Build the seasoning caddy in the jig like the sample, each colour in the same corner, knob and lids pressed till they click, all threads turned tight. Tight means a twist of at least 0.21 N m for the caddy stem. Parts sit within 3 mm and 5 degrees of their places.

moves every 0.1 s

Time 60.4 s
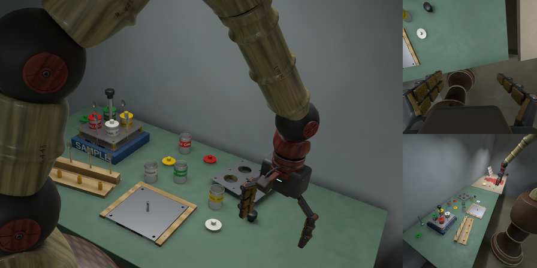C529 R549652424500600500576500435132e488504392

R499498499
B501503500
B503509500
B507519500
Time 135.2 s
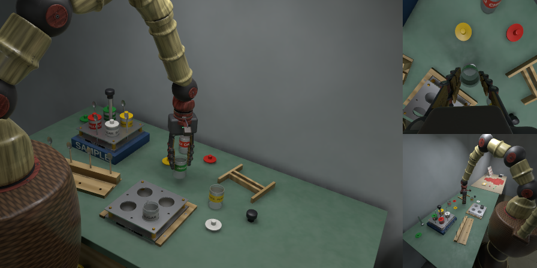C529 R496695553500600500597500524048e455538516

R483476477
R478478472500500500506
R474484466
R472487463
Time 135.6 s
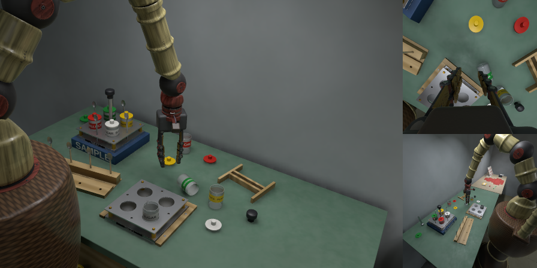C529 R486688542501600501597499524044e450527509

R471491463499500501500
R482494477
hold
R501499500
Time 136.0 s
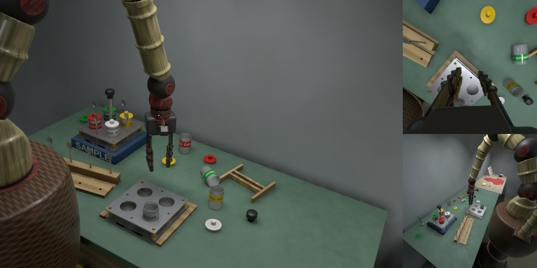C529 R479686534500600500597499524044e446522505

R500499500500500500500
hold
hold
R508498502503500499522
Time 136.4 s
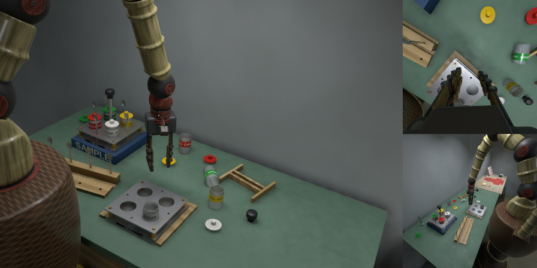C529 R479686535501600501597499524044e446522505

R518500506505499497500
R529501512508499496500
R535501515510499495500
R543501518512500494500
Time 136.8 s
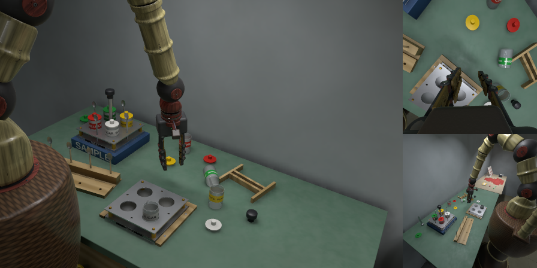C529 R492687540507599512596490525049e450524503

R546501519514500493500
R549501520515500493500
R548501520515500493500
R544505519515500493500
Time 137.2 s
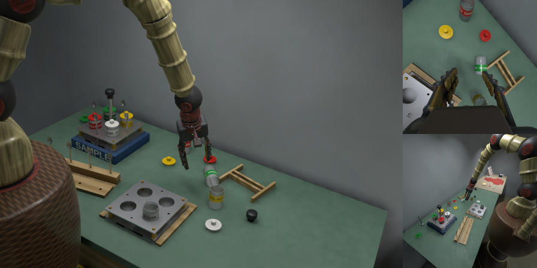C529 R512689547517594531595476521066e453533496

R538510517514501493500
R528512512513501494500
R520510509511501495500
R511508505507501496500
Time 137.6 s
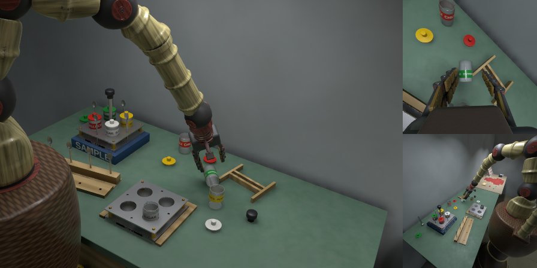C529 R524694552524586544593466516066e451550489

R506505503505501498500
hold
hold
R498498500500500499500
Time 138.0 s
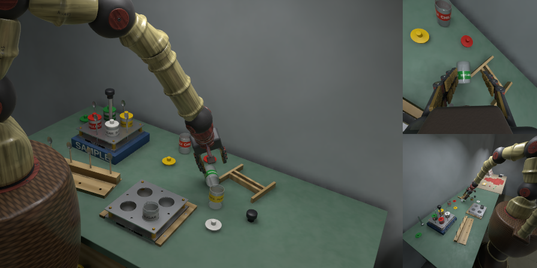C529 R525695552525585547593465514066e450555487

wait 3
R499499499
hold
R499499500
R499499500
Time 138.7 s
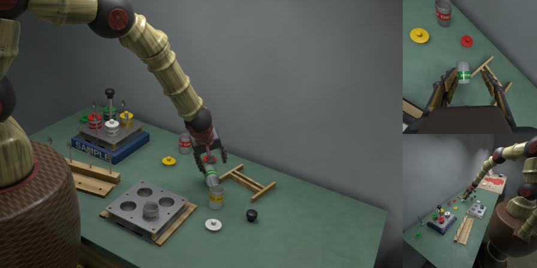C529 R525695552526585547592464514066e449555487

hold
hold
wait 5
R498503499
R497509499
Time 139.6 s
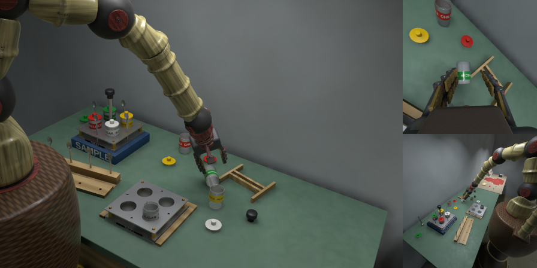C529 R525697552526585547592464514066e450556487

R497518499
R498522500
R498523500
R498519500
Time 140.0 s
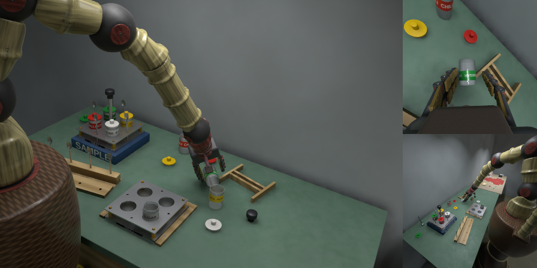C529 R524706553525585546592464514066e450564488

R498513499
R499507499501500500478
R499503499
R499502499
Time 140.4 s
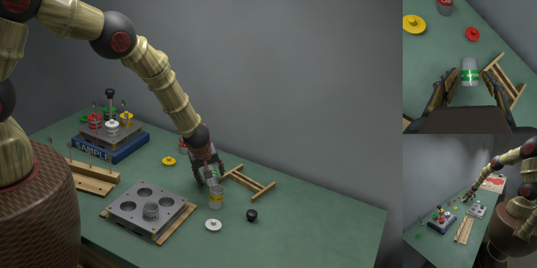C529 R524709553525584547592465514066e451568488

R499502499
hold
hold
hold
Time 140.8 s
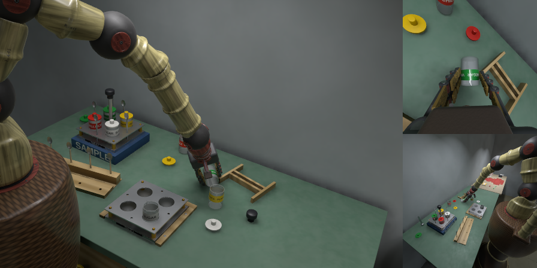C529 R524710552525585547593465514048e451568488

hold
hold
hold
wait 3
R500492500
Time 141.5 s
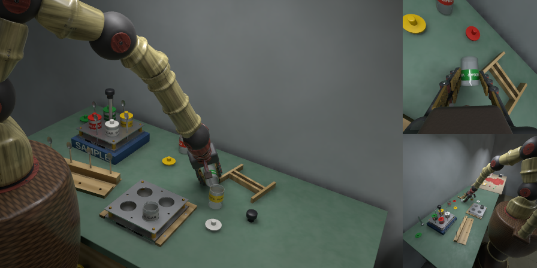C529 R524710552525585547593465514048e451568488

R500483499499500499500
R499474495497499499500
R497471489494498499500
R496470483490498499500
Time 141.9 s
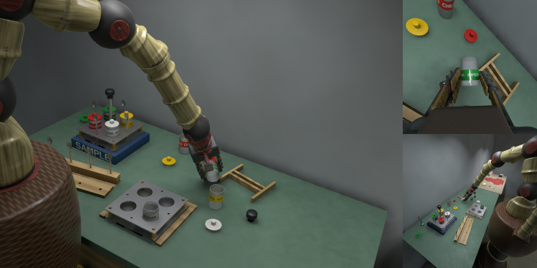C529 R524702551526586544592464517048e450559488

R496471479486498499500
R496476477485498498500e509460514
R495481477485498498500
R495484477486498498500e508472513
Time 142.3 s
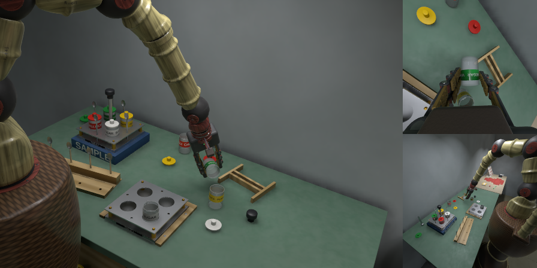C529 R522693542526593528591467526048e453542492

R495485479488498499500
R495488479489499499500
R496487480489499498500
R496488477487499498500
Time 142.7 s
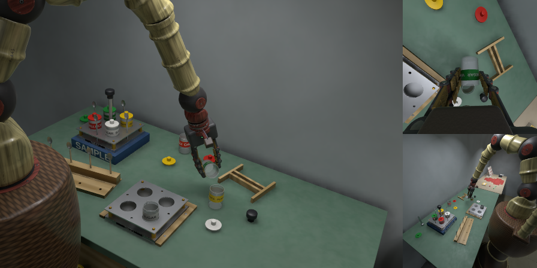C529 R520688535526595516590470532048e454533494

R496484472484499497500
R495483467482499496500
R494486464481499496500
R494492463480499496500
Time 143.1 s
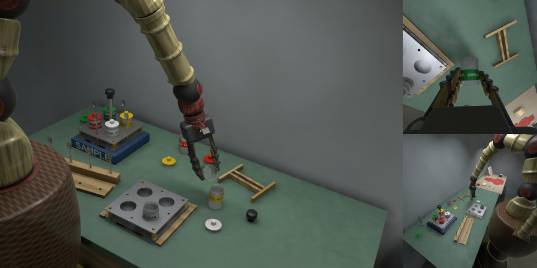C529 R518682522529595492588476541048e447531493

R495498464480500496500
R495504464481500496500
R495507464481500495500
R494510464481500495500
